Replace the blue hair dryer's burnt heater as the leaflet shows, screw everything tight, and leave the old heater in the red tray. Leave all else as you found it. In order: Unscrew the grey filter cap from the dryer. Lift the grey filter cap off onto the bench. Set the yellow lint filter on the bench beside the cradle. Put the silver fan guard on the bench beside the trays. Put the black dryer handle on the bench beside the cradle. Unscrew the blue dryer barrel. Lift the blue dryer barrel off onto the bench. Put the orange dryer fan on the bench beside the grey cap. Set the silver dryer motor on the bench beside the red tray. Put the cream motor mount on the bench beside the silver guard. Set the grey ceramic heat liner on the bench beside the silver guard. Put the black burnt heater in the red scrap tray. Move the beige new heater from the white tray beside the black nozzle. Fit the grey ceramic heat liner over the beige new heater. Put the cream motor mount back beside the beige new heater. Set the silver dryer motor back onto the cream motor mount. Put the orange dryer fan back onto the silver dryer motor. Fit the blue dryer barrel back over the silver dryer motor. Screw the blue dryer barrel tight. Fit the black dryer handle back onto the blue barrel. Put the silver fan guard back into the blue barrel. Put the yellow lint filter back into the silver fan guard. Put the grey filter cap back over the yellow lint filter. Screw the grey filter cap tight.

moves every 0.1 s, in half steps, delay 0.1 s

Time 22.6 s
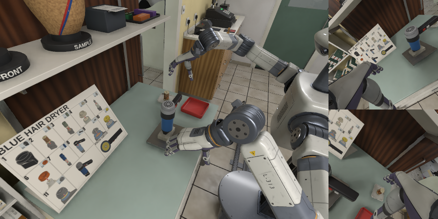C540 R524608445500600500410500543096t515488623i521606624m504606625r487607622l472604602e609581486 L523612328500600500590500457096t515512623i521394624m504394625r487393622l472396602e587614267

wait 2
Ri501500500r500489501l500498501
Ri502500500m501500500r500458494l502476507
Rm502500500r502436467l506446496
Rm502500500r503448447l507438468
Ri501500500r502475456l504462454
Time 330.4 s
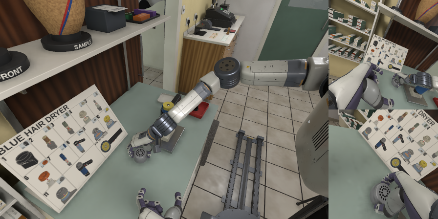C540 R478667365500600501400500510057t516511625i524583625m506584625r490540561l479540555e565581403 L501614298509550586599500490052t515499624i515408625m506457575r490460566l478461559e571584188

R500472500r500501497l500501498
R502444503500494500500
R507420507500484500500e507442537
R510406515500472500500r499501499l500501499
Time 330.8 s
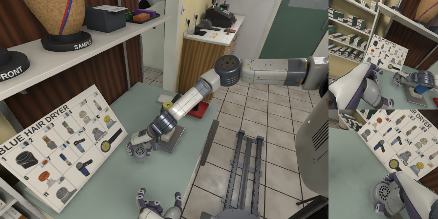C540 R478662365500600501400500509057t515511625i525583625m507584625r490541557l479541552e566578405 L501614298509550586599500490052t515499624i515408625m506457575r490460566l478461559e571584188

R515402518499462498500
R521408522499454498500
R523414525499448498500r500502499l500500499
R524422527500442500500
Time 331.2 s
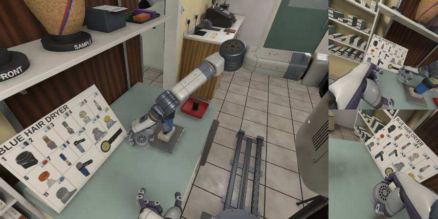C540 R481644369500600501401500486057t515511625i525583625m507584625r490542557l478542552e570566415 L501614298509550586599500490052t515499624i515408625m506457575r490460566l478461559e571585188

R525426529500440500500
R525430529500438500500
R528432532499436498500
R529438531499434498500e518510522
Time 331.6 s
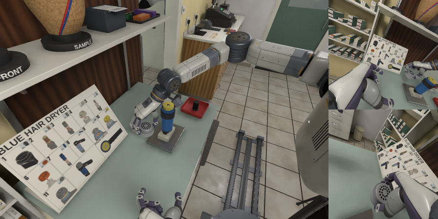C540 R486629374500600501413500450057t515511625i525583625m507584625r490543556l478542551e577562425 L501614298509550586599500490052t515499624i515408625m506457575r490460566l478461559e571585188

R529442531500432500500
R529444531500430500500
R529448534500430500500
R529452534500428497500
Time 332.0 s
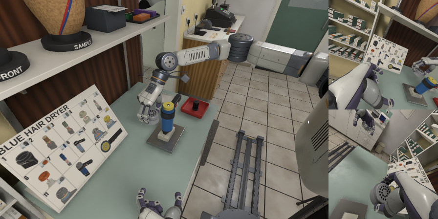C540 R491617380499600500443500418057t515511625i525583625m507584625r490543556l478542551e580564428 L501614298509550586599500490052t515499624i515408625m506457575r490460566l478461559e571585188

R529456534502428499500e477490475
R531458534502426499500e472482471
R531462534502426499500e469478463
R531468534500426497500e466480455
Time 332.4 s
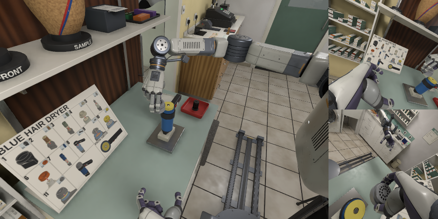C540 R497608387499600500488500401057t515511625i525583625m507584625r490543556l478542551e576563424 L501614298509550586599500490052t515499624i515408625m506457575r490460566l478461559e571585188

R533472536502426499500e464480457
R533484536502424499500t506552481e468484454 Le503506500
R533496536503424498500e469486453
R528516532503432498500
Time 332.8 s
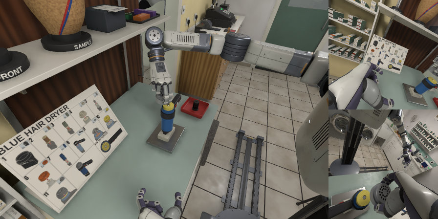C540 R503603393499600499536500407057t515511625i525583625m507584625r490543556l478542551e571560417 L501614298509550586599500490052t515499624i515408625m506457575r490460566l478461559e571584188

R523536525503448498500
R514548517502468499500
R507544510502484499500
R502528503
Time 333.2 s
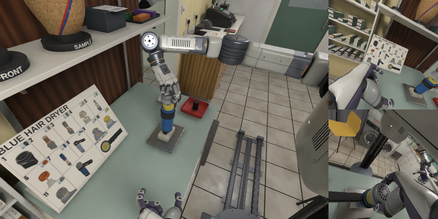C540 R508608398500600500567500426057t517511625i525583625m507584625r490543556l478542551e568561412 L501614298509550586599500490052t515499624i515408625m506457575r490460566l478461559e572585189

hold
hold
hold
hold
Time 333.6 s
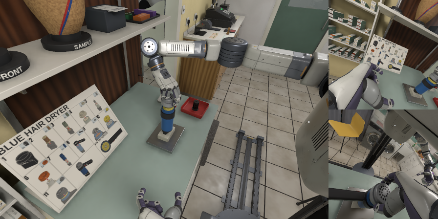C540 R508612399500600500569500427057t517511625i525583625m507584625r490543556l478542551e567563412 L501614298509550586599500490052t515499624i515408625m506457575r490460566l478461559e572585189

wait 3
R499500498
R497502500
R497506500
R497510500
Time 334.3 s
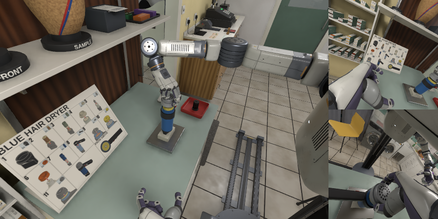C540 R508612399500600500569500427057t517511625i525583625m507584625r490543556l478542551e567563411 L501614298509550586599500490052t515499624i515408625m506457575r490460566l478461559e572585189

R500510500
R500510500
R501512502
R500514500
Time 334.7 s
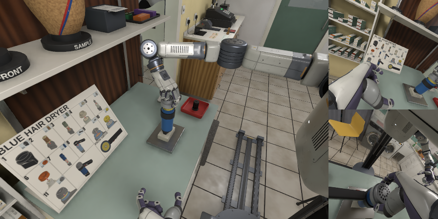C540 R508613398500600500569500427057t517511625i525583625m507584625r490543556l478542551e567564411 L501614298509550586599500490052t515499624i515408625m506457575r490460566l478461559e572585189

R500512500t504552481m499472492
R500512500
R500512500
R500512500
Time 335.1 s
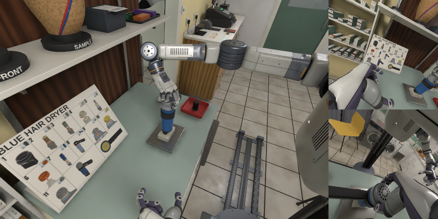C540 R508616399500600500569500427057t516511625i524583625m506584625r490543556l478542551e567565411 L501614298509550586599500490052t515499624i515408625m506457575r490460566l478461559e572585189

R502508499501500502500
R503504498
R504504499
R503504498
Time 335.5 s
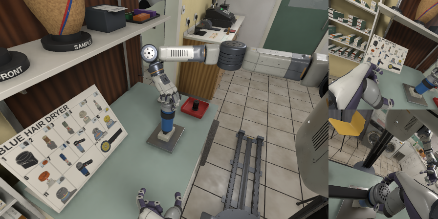C540 R508618398499600501569501427057t516511625i524583625m506584625r490543556l478542551e568566412 L501614298509550586599500490052t515499624i515408625m506457575r490460566l478461559e572585189

R502506499
R500506500
R498506501
R498506501
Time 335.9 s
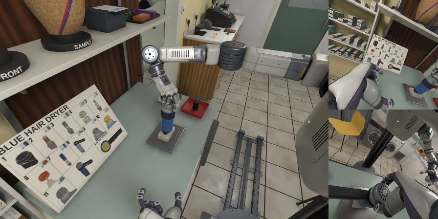C540 R508619398499600501569501427057t516511625i524583625m506584625r490543556l478542551e568567412 L501614298509550586599500490052t515499624i515408625m506457575r490460566l478461559e572585189

hold
hold
R498502501
R497502502500504500500
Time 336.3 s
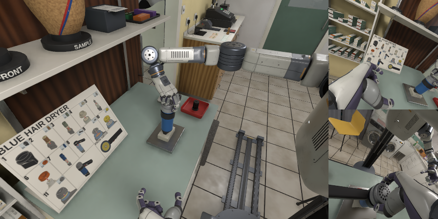C540 R508619398499600501569501427057t516511625i524583625m506584625r490543556l478542551e568567412 L501614298509550586599500490052t515499624i515408625m506457575r490460566l478461559e572585189

R497502502500524500500t503552481
R498502501500550500500e536504551
R500504503500580500500
R501504504500600500500
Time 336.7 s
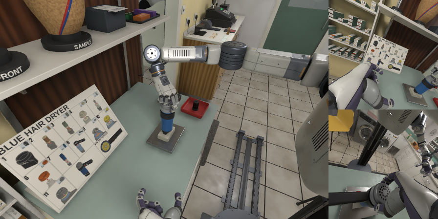C540 R508619398500600501552501415057t515511625i525583625m506584625r490543556l478542551e570568415 L501614298509550586599500490052t515499624i515408625m506457575r490460566l478461559e572585189

R502502503500612500500e594506602
R501502502501618502500
R501502502501622502500
R501502502500618503500e589478567
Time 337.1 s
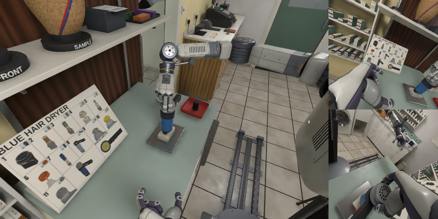C540 R508619398501600501482501402057t514512624i525583625m506584625r490543556l478542551e586569433 L501614298509550586599500490052t515499624i515408625m506457575r490460566l478461559e572585189

R501502502500610503500e573454551
R503502500501596502500
R503502500500588500500
R502502499500582500500t507551481i496473495
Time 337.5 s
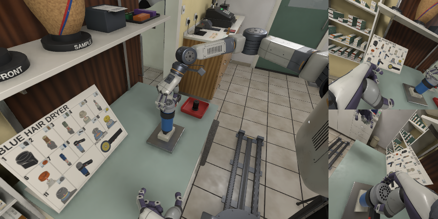C540 R508619399501600501423501437057t514512624i525583625m506584625r490543556l478542551e600562444 L501614298509550586599500490052t515499624i515408625m506457575r490460566l478461559e571585189

R500502500500580500500e506468501
R500502500500580500500
R500502500500586500500
R500502500500590500500
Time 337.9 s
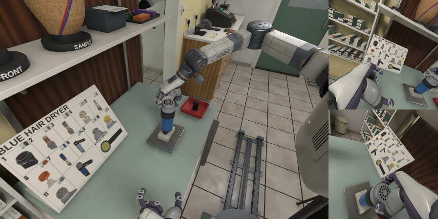C540 R508620398501600500401501485057t516512624i523583625m506584625r490543556l478542551e602556445 L501614298509550586599500490052t515499624i515408625m506457575r490460566l478461559e571585189

R499504498502598499500
R499504498502610499500
R498504497500618500500
R497504500500622500500e415504435
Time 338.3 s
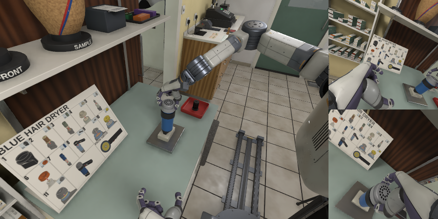C540 R508620398501600500413500549057t516512624i523583625m506584625r490543556l478542551e595555440 L501614298509550586599500490052t515499624i515408625m506457575r490460566l478461559e571585189

R497502500499622498500
R497502500500622497500
R499504498500622497500t504552481i498472495e427510422
R499504498502620499500e430494415
